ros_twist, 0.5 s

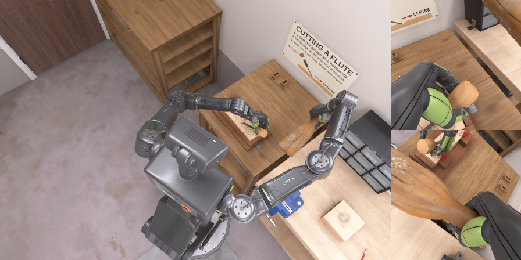R 591 -307 1093, -16 -38 -91, 19 89 -41, 0, tips 13 50 120, 21 47 124, 3 47 122, -13 47 122, -27 48 108. L 473 -100 991, -24 -37 -90, -90 43 6, 32, tips 16 -21 125, 21 -69 126, 4 -67 125, -12 -63 121, -27 -65 109. Base. Camera -173 -203 2278, 33 26 -91, 59 -81 -2

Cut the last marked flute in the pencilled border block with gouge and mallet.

right_twist: {linear: {x: -0.009, y: -0.001, z: 0.002}, angular: {x: 0.00, y: 0.00, z: -0.03}}
right_gripper: {position: 0.000}
right_thumb: {thumb_x: 0.000, thumb_y: 0.000, thumb_z: 0.000}
right_index: {index_x: 0.000, index_y: 0.000, index_z: 0.000}
right_middle: {middle_x: 0.000, middle_y: 0.000, middle_z: 0.000}
right_ring: {ring_x: 0.000, ring_y: 0.000, ring_z: 0.000}
right_little: {little_x: 0.000, little_y: 0.000, little_z: 0.000}
left_twist: {linear: {x: -0.005, y: 0.003, z: -0.008}, angular: {x: -0.01, y: -0.03, z: -0.02}}
left_gripper: {position: 0.017}
left_thumb: {thumb_x: 0.000, thumb_y: 0.000, thumb_z: 0.000}
left_index: {index_x: 0.000, index_y: 0.000, index_z: 0.000}
left_middle: {middle_x: 0.000, middle_y: 0.000, middle_z: 0.000}
left_ring: {ring_x: 0.000, ring_y: 0.000, ring_z: 0.000}
left_little: {little_x: 0.000, little_y: 0.000, little_z: 0.000}
cmd_vel: {linear: {x: 0.000, y: 0.000}, angular: {z: 0.000}}
